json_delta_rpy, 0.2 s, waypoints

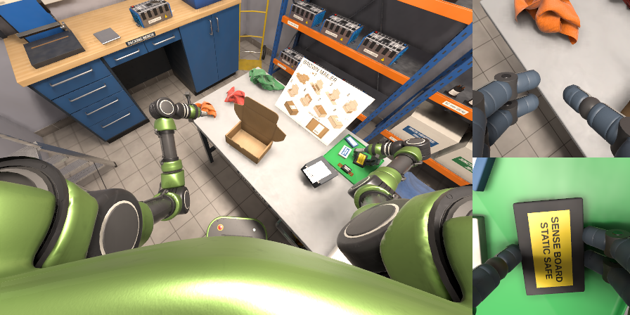R 521 -657 24, 13 -8 -99, -50 -87 0, 50, tips 0 -33 145, 12 34 146, -12 34 146. L 633 233 180, 58 1 -81, 7 -100 4, 20, tips 0 19 146, 12 -18 147, -12 -18 147. Base. Camera 97 2 798, 45 3 -89, 6 -100 0

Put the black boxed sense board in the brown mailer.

{"right": {"position": {"x": 0.0, "y": 0.0, "z": 40.0}, "rotation": {"roll": 0.3, "pitch": -0.3, "yaw": -0.3}, "grip": 0.28, "thumb": {"thumb_x": 0.0, "thumb_y": 12.3, "thumb_z": -2.2}, "index": {"index_x": 0.0, "index_y": -10.4, "index_z": -1.8}, "middle": {"middle_x": 0.0, "middle_y": -12.1, "middle_z": -1.9}}, "left": {"position": {"x": 0.0, "y": 0.2, "z": -0.1}, "rotation": {"roll": -0.1, "pitch": 0.0, "yaw": 0.0}, "thumb": {"thumb_x": 0.0, "thumb_y": 0.3, "thumb_z": 0.1}, "index": {"index_x": 0.0, "index_y": -0.4, "index_z": 0.4}, "middle": {"middle_x": 0.0, "middle_y": 0.3, "middle_z": 0.2}}, "base": {"forward": 0.0, "left": -0.1, "turn_left": 0.0}}
